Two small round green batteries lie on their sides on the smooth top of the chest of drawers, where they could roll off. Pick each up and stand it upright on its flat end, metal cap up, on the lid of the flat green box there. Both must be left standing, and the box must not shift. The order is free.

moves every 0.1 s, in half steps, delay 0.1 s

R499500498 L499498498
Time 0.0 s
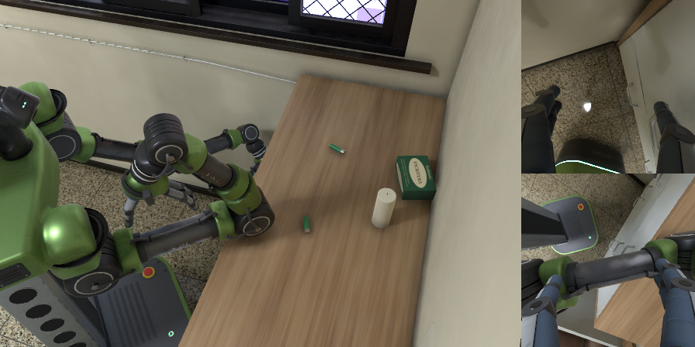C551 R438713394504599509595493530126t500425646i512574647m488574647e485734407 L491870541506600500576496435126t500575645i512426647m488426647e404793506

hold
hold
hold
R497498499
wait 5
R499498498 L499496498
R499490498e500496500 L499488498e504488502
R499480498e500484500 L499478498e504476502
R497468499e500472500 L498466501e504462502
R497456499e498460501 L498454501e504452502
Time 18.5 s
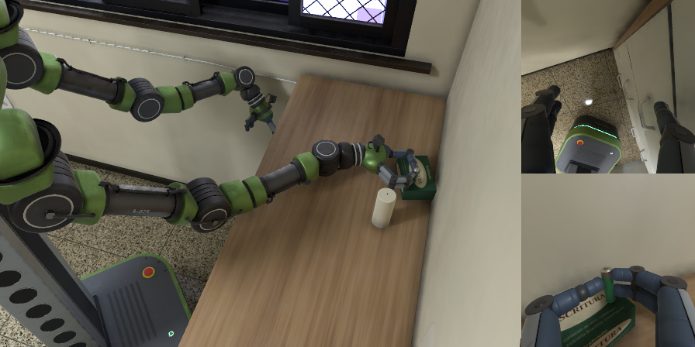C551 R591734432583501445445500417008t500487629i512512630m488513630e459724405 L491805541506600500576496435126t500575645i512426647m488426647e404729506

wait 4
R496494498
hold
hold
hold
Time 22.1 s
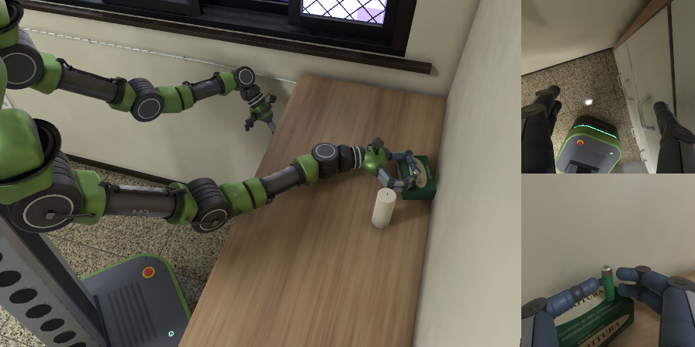C551 R590736432583500445445500417023t500479630i512519630m488519630e459724405 L491805541506600500576496435126t500575645i512426647m488426647e404729506

Rt500499500
R494494502
R487492506
R477486513
R469478518
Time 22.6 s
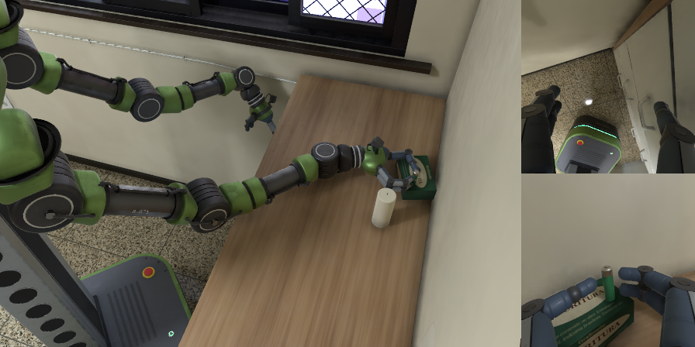C551 R590736432583500445445500417026t500477630i512521630m488521630e459724405 L491805541506600500576496435126t500575645i512426647m488426647e404729506

R465470523505498497500
R468464528513496494500
R476462532522490490500
R485466536532484486500
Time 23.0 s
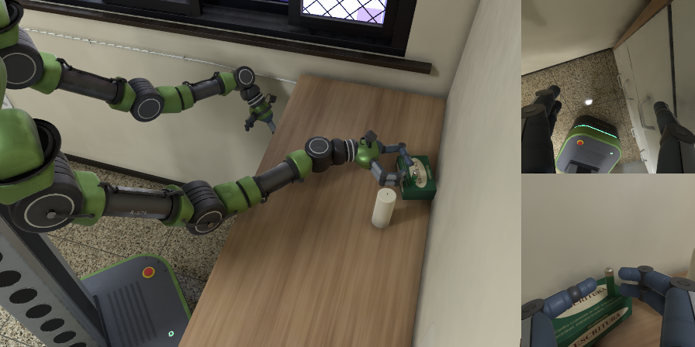C551 R586733435584501446446503416027t500477630i512521630m488521630e455727406 L491805541506600500576496435126t500575645i512426647m488426647e404729506

R492468536538478485500
R500470533542474484500
R502472532542470487500
R505472530539468491500
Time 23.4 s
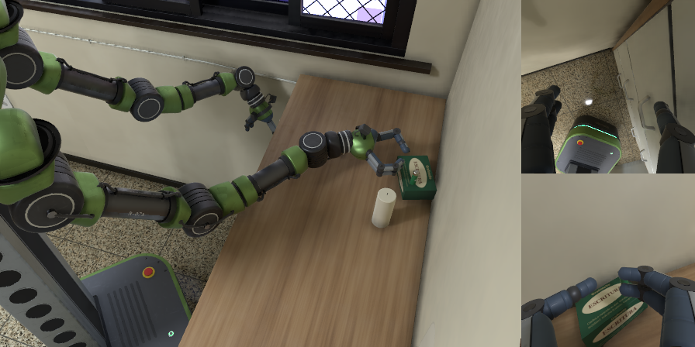C551 R584728442589504455455523414027t500477630i512521630m488521630e453729405 L491805541506600500576496435126t500575645i512426647m488426647e404729506

R504474528537466495500
R503474527535464499500
R501478523531460504500
R498484518528460513500
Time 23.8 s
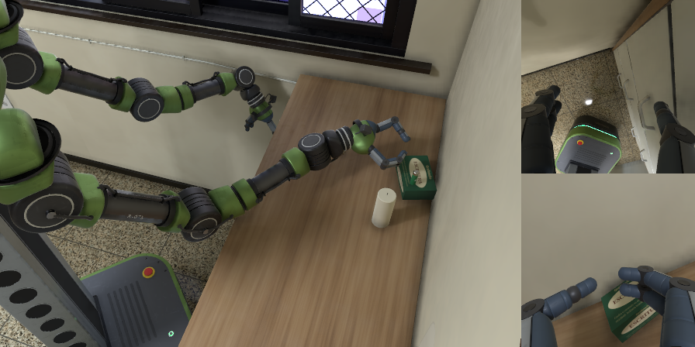C551 R586724447596508472472542414027t500477630i512521630m488521630e453731403 L491805541506600500576496435126t500575645i512426647m488426647e404729506

R492490513524462518500
R488496508520466523500
R484502501516470528500
R478512495513474535500
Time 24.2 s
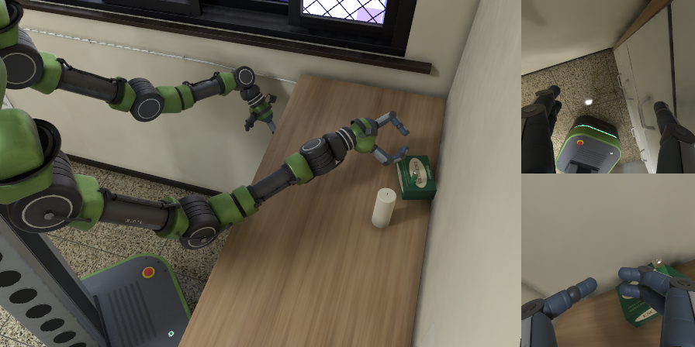C551 R586723450598517494486553416027t500477630i512521630m488521630e452733399 L491805541506600500576496435126t500575645i512426647m488426647e404729506

R472520490510478541500
R466526489507482548500
R461528487507486551500
R455532489503490553500
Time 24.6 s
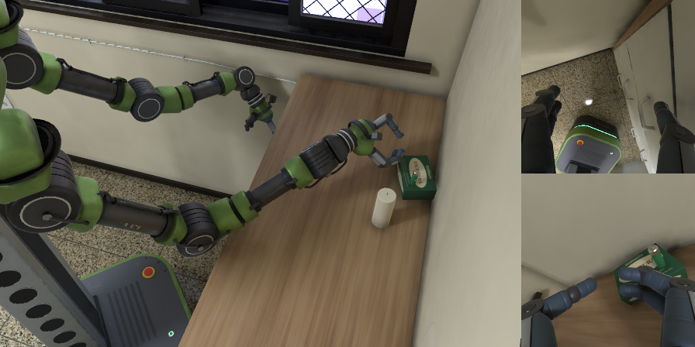C551 R582726450593536509486555417027t500477630i512521630m488521630e451735395 L491805541506600500576496435126t500575645i512426647m488426647e404729506

R451532494503492553500
R445532500502496554500
R442530509500498555500
R437528520499500553500
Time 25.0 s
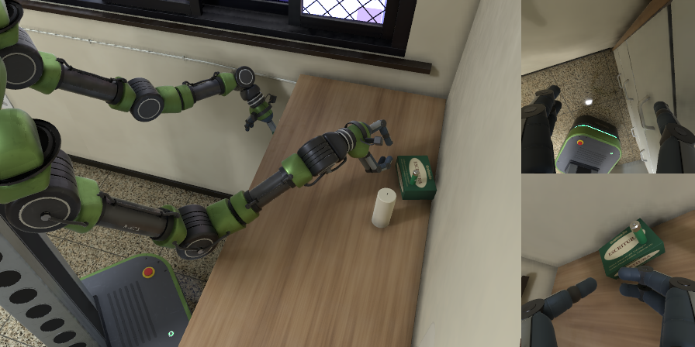C551 R575732449578560514476551417027t500477630i512521630m488521630e452735394 L491805541506600500576496435126t500575645i512426647m488426647e404729506

R434528534497500554500
R431526548496502553500
R430524557496504553500
R433524563495506551500
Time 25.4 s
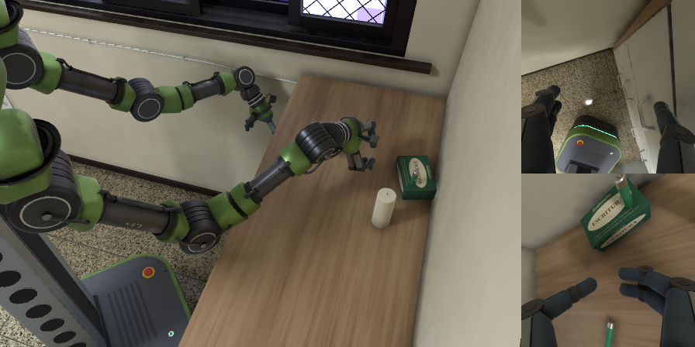C551 R564737454558580513462541417027t500477630i512521630m488521630e453733397 L491805541506600500576496435126t500575645i512426647m488426647e404729506

R440524565493508552500
R451526556493510552500
R458526546492512550500
R467522533492512546500
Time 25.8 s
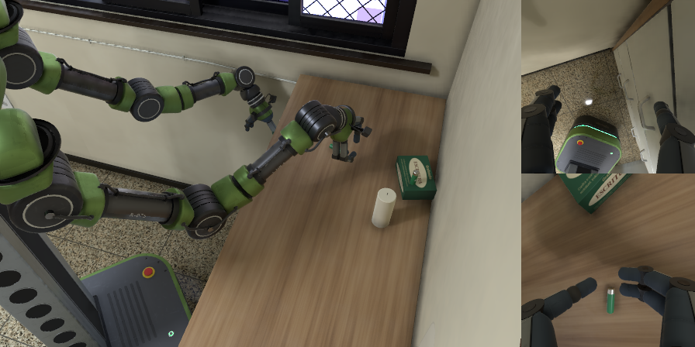C551 R554742464534594509450526417027t500477630i512521630m488521630e457727404 L491805541506600500576496435126t500575645i512426647m488426647e404729506

R473518527491512542500
R475516521492510536500
R479514519492508529500
R481514515495504522500
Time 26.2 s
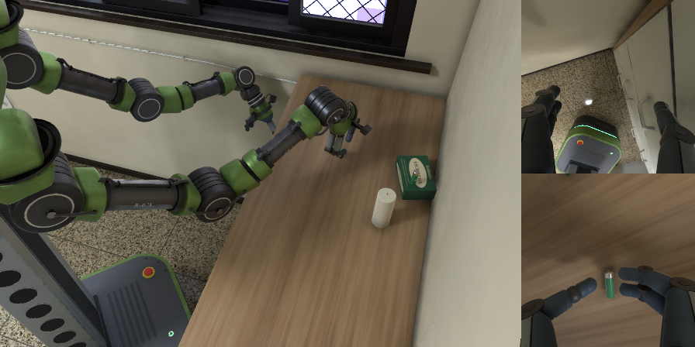C551 R549746468511599503440509420027t500477630i512521630m488521630e462718410 L491805541506600500576496435126t500575645i512426647m488426647e404729506

R486512511497502514500
R490510507
hold
hold
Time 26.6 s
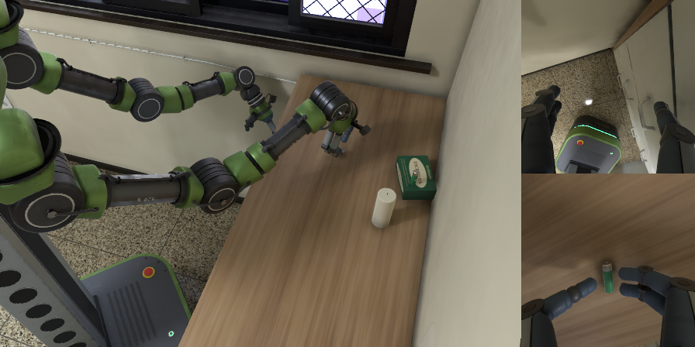C551 R547748471501600500438501421027t500477630i512521630m488521630e464714412 L491805541506600500576496435126t500575645i512426647m488426647e404729506

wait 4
R499500498
hold
hold
hold
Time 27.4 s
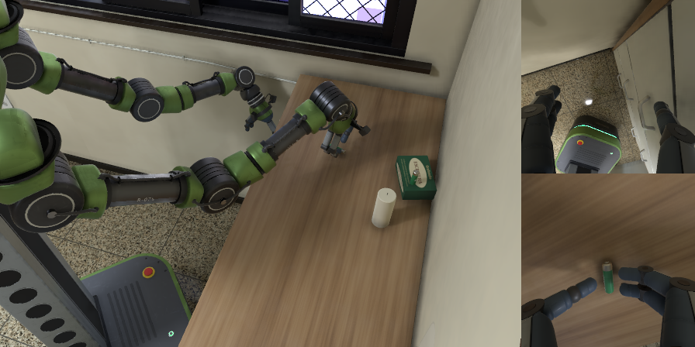C551 R547749471501600500438501421027t500477630i512521630m488521630e464714412 L491805541506600500576496435126t500575645i512426647m488426647e404729506

R499498498
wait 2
R499500498
R499504498
R499510498
R499514498
R500514500
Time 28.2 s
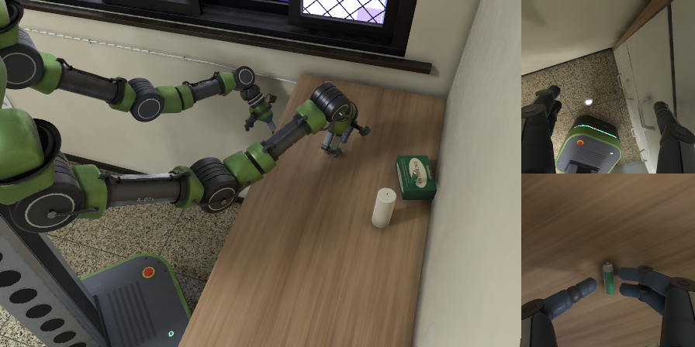C551 R547749471501600500438501421027t500477630i512521630m488521630e464714412 L491805541506600500576496435126t500575645i512426647m488426647e404729506

R499514498
R497514499
R497514499
R497514499
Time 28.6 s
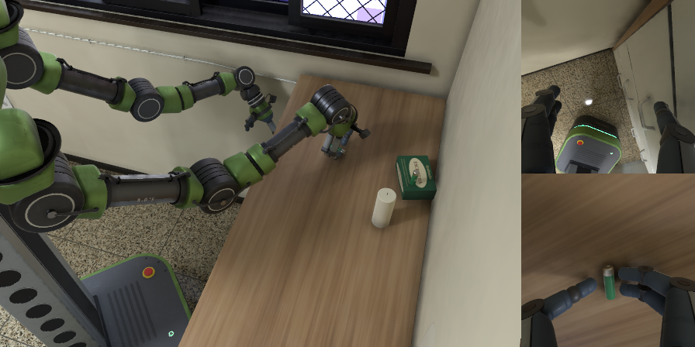C551 R547752471501600500438501421027t500477630i512521630m488521630e464715412 L491805541506600500576496435126t500575645i512426647m488426647e404729506

R499512498
R499514498
R498498497
hold
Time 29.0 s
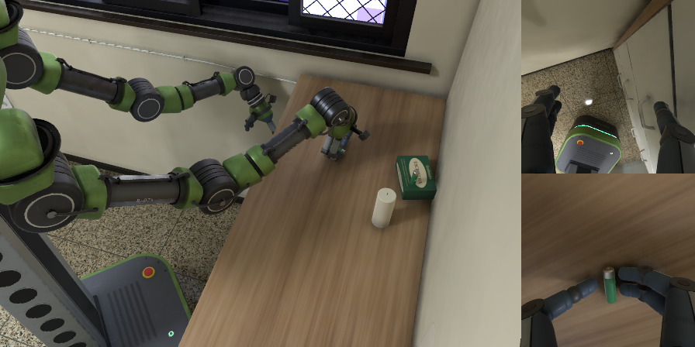C551 R547753471501600501438501421026t500478629i512521630m488521630e464715412 L491805541506600500576496435126t500575645i512426647m488426647e404729506

hold
Rt500499501
hold
Rt500499501
Rt500505500i500495500m500495500
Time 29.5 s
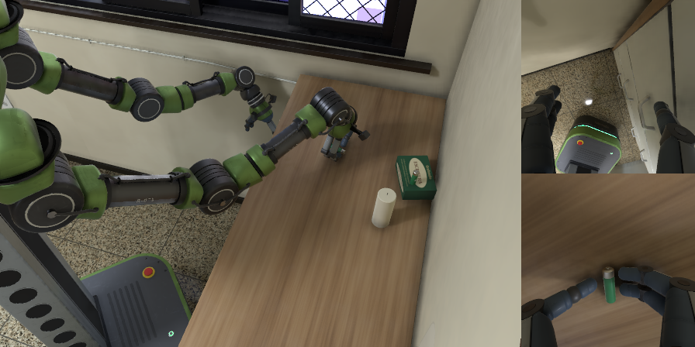C551 R547753471501600500438501421027t500477629i512521630m488521630e464715412 L491805541506600500576496435126t500575645i512426647m488426647e404729506

hold
Rt500505500
Rt500505500i500495500m500495500
Rt500505500i500495500m500495500
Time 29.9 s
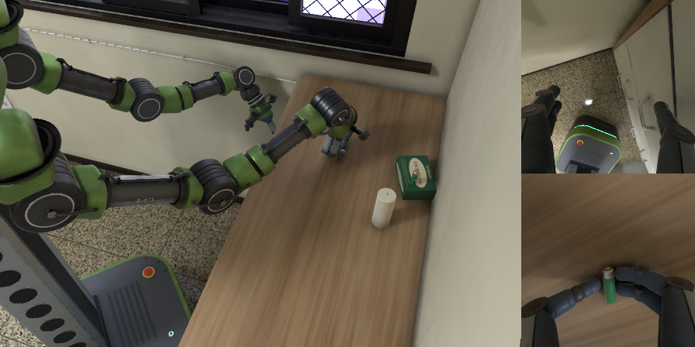C551 R547753471501600500438501421017t500482629i512516630m488517630e464715412 L491805541506600500576496435126t500575645i512426647m488426647e404729506

Rt500505500i500495500
Rt500502500i500495500m500495500
Rt500502499i500499499m500499499
Rt500505497i500497498m500497498
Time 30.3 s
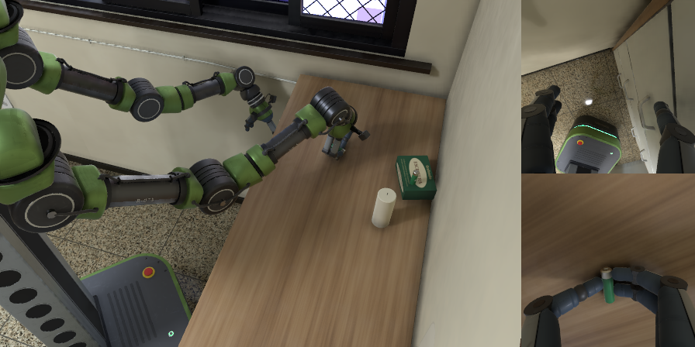C551 R547753471501600500438501421010t500485630i512512631m488513631e464715412 L491805541506600500576496435126t500575645i512426647m488426647e404729506

Rt500508495i500495497m500495497
R497500499i500495497
R497500499t500508496i500494497m500494497
Rt500507496
hold
R499500498
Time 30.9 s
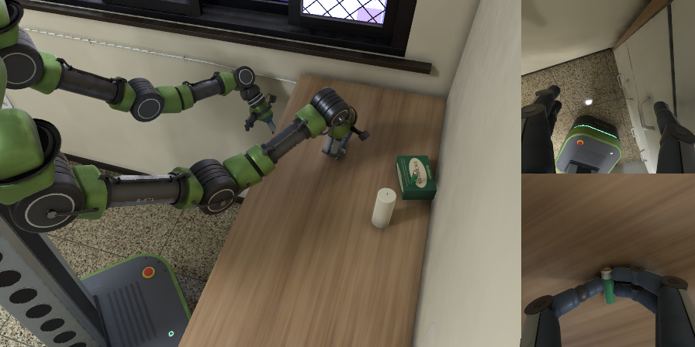C551 R547753471501600500438501421008t500487628i512512630m488513630e464715412 L491805541506600500576496435126t500575645i512426647m488426647e404729506

R499502498
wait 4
R499492498
R499484498
R499468498
R499454498500498500500
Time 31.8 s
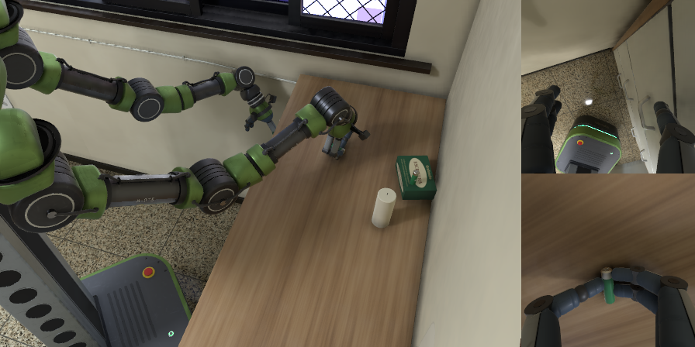C551 R547753471501600500438501421008t500487628i512512630m488513630e464715412 L491805541506600500576496435126t500575645i512426647m488426647e404729506

R501450494500494493500
R504456488501488483500
R507470486501482473500
R512482485506478465500
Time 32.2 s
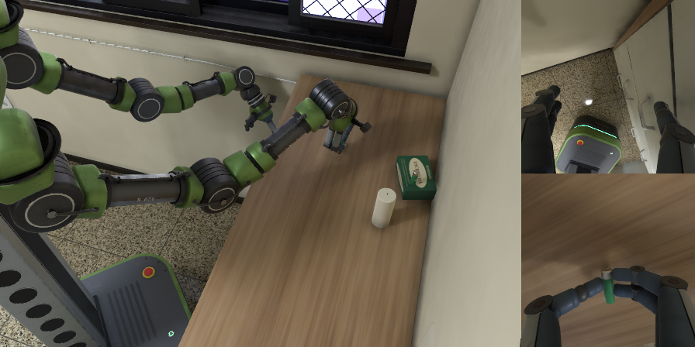C551 R548746471505600501441504419008t500487628i512512630m488513630e464714412 L491805541506600500576496435126t500575645i512426647m488426647e404729506

R515486490511476462500
R516488492514476460500
R523484492516480459500
R530482488518482457500
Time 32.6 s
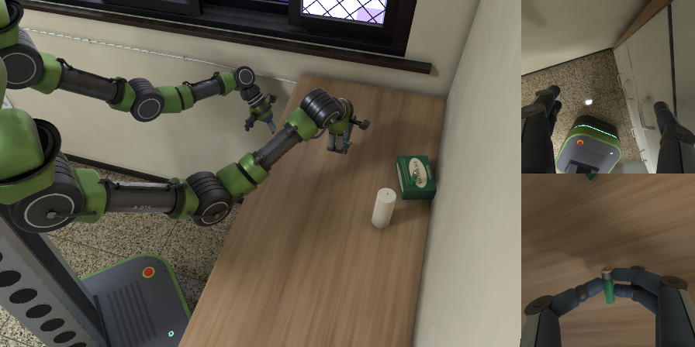C551 R551743469525597508454519413008t500487628i512512630m488513630e460722408 L491805541506600500576496435126t500575645i512426647m488426647e404729506

R548480471514490455500
R564484456508496454500
R572486446500500452500
R571490444493502452500
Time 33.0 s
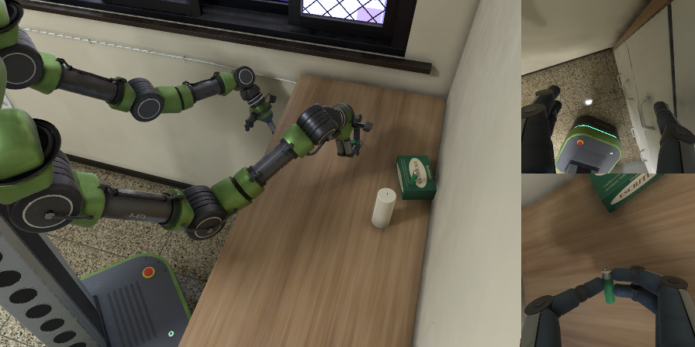C551 R559741465546587516466534413008t500487628i512512630m488513630e456728403 L491805541506600500576496435126t500575645i512426647m488426647e404729506

R565488453487500451500
R555486464486498452500
R548482478486496452500
R544480490487494451500
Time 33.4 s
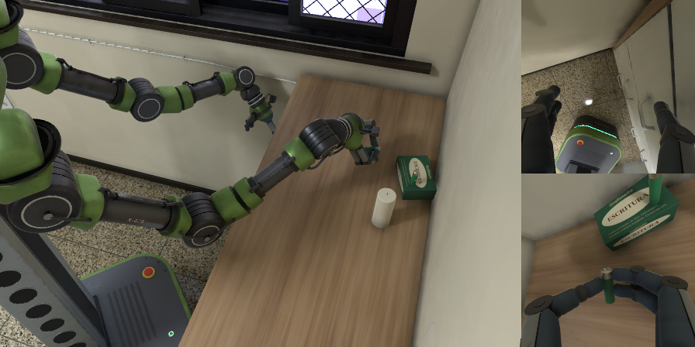C551 R570739458567573511475537410008t500487628i512512630m488513630e455731399 L491805541506600500576496435126t500575645i512426647m488426647e404729506

R539476501489492450500
R535472506492492451500
R533470507493494449500t500506497
R534470504493498449500
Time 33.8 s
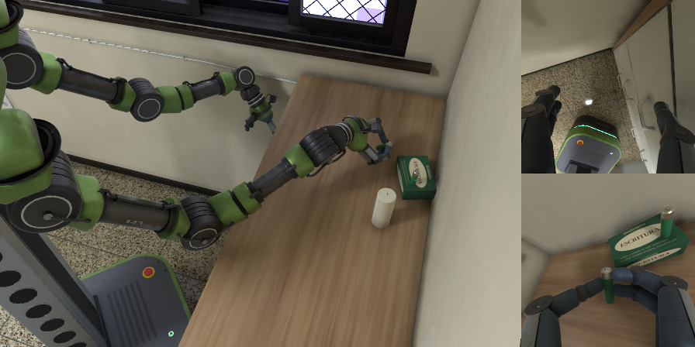C551 R577735458584554511489536408008t500487628i512512630m488513630e453732398 L491805541506600500576496435126t500575645i512426647m488426647e404729506

R535474499493502449500
R537480490490506452500
R537488480483512456500
R536496472477516460500
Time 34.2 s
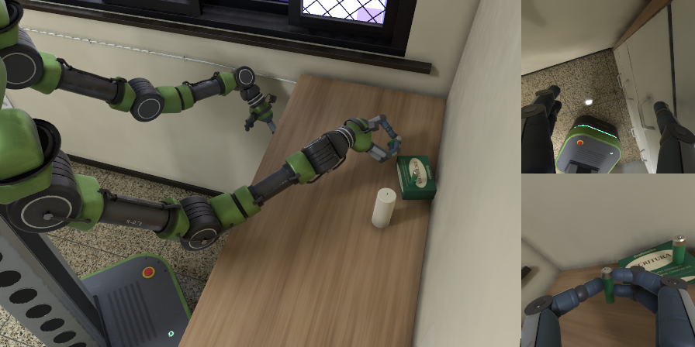C551 R583731458595530509497534406008t500487628i512512630m488513630e453732398 L491805541506600500576496435126t500575645i512426647m488426647e404729506

R533506469470516465500
R528512470463514469500
R524514475462510475500
R519512481464506478500
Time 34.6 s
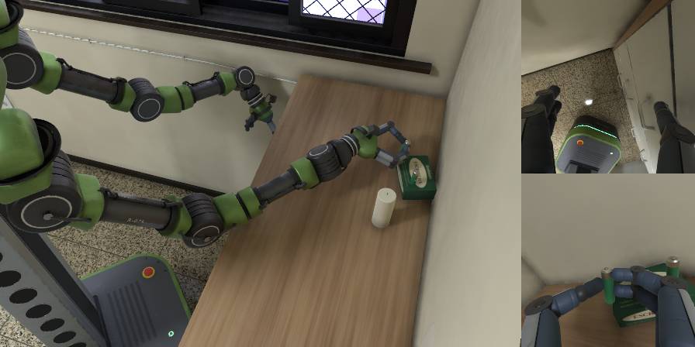C551 R589732454599512497495520402008t500487628i512512630m488513630e455731399 L491805541506600500576496435126t500575645i512426647m488426647e404729506

R511510488469504482500
R506510491475502488500
R502508496480500491500
R501506497
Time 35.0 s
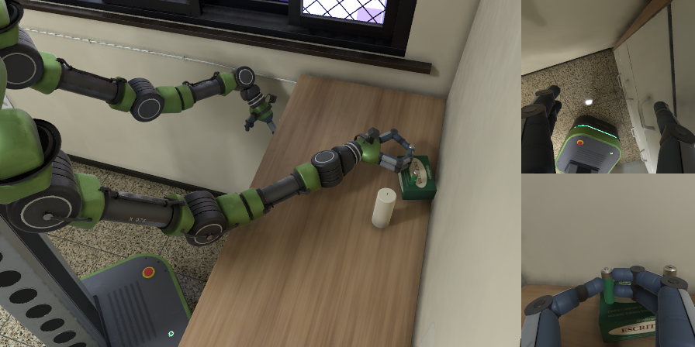C551 R591734452600502494493504400008t500487628i512512630m488513630e457729399 L491805541506600500576496435126t500575645i512426647m488426647e404729506

hold
hold
hold
hold
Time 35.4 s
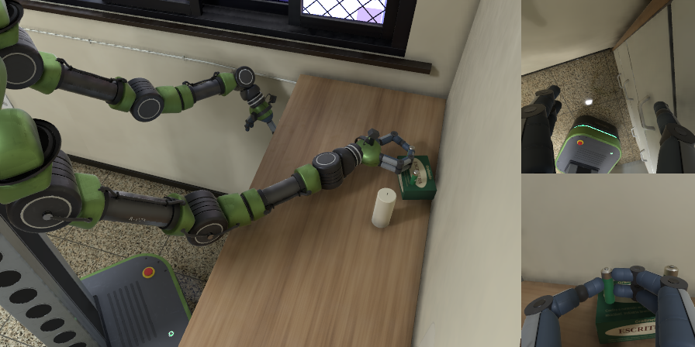C551 R592735452600501494494500400008t500487628i512512630m488513630e457729399 L491805541506600500576496435126t500575645i512426647m488426647e404729506

hold
hold
R494494499
hold
hold
R494496499
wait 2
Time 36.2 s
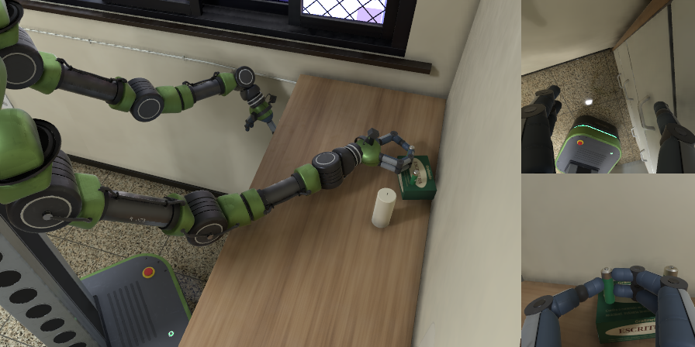C551 R592734452600501494494500400008t500487628i512512630m488513630e457729399 L491805541506600500576496435126t500575645i512426647m488426647e404729506

hold
Rt500506498i500493497m500494497
R496500498
R496504498
R496506498
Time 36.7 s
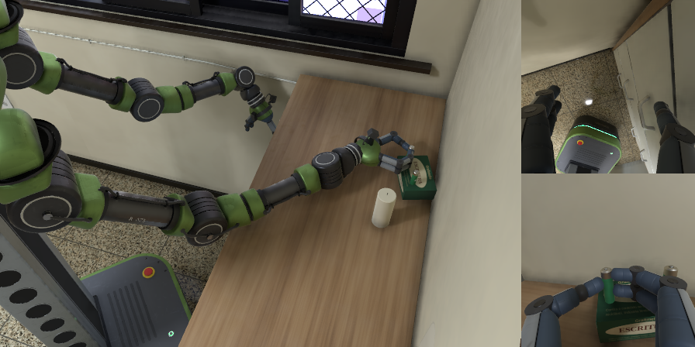C551 R592735452600501494494500400008t500486629i512512630m488512630e457729399 L491805541506600500576496435126t500575645i512426647m488426647e404729506

R496504498
R496502498
R496502498
R496502498
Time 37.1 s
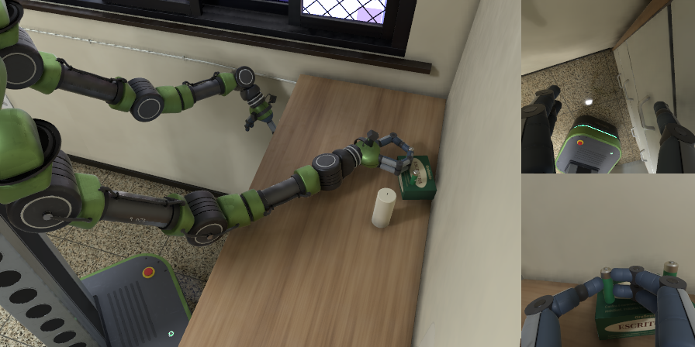C551 R592736452600501494494500400008t500486630i512511630m488512630e457729399 L491805541506600500576496435126t500575645i512426647m488426647e404729506

R496504498
R496496498t500507496i500495497
hold
hold
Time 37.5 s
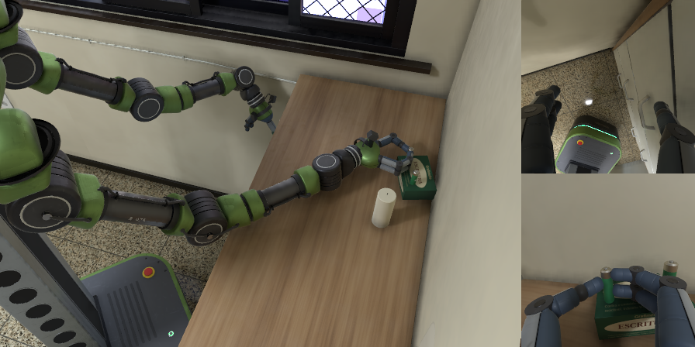C551 R592736452600501494494500400008t500486630i512511630m488512630e457729399 L491805541506600500576496435126t500575645i512426647m488426647e404729506

hold
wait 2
Rt500505497i500496498m500497499
R497496499499500498500t500502499i500499499m500499499
Rt500499500i500501500m500501500
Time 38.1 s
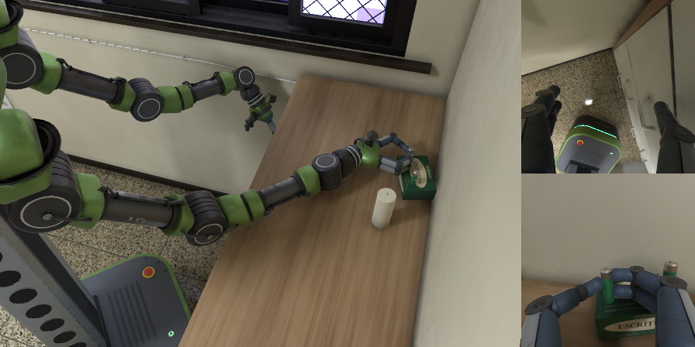C551 R592736452600501494494500400008t500486630i512512630m488512630e457729399 L491805541506600500576496435126t500575645i512426647m488426647e404729506

Rt500498500i500502500m500502500
Rt500496500i500503500m500503500
Rt500495500i500504500m500505500
Rt500493499i500507500m500507500
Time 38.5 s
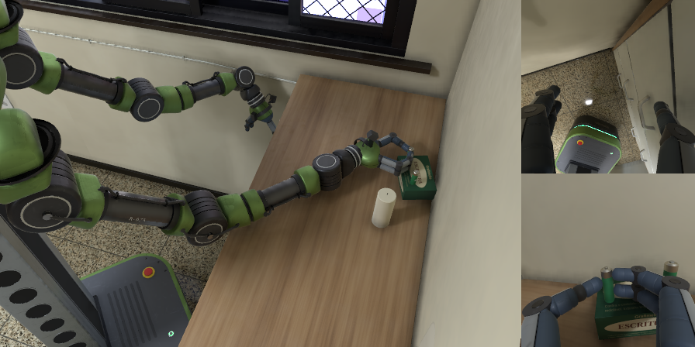C551 R592736452600500494494500400013t500484630i512514630m488514630e457729399 L491805541506600500576496435126t500575645i512426647m488426647e404729506

Rt500495500
hold
hold
R494496499i500501501m500501501
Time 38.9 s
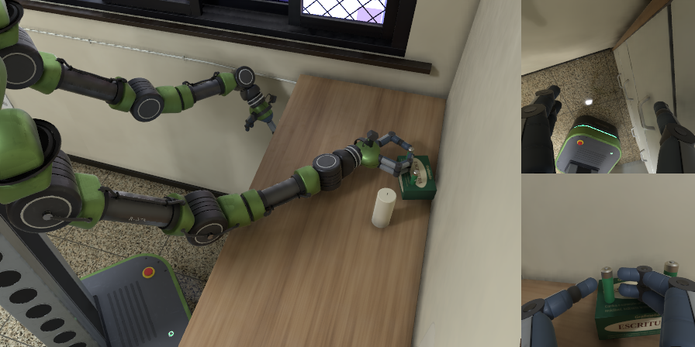C551 R592736452600500494494500400026t500478630i512520630m488521630e457729399 L491805541506600500576496435126t500575645i512426647m488426647e404729506

R492496498
R489494498
R484494498
R480490499
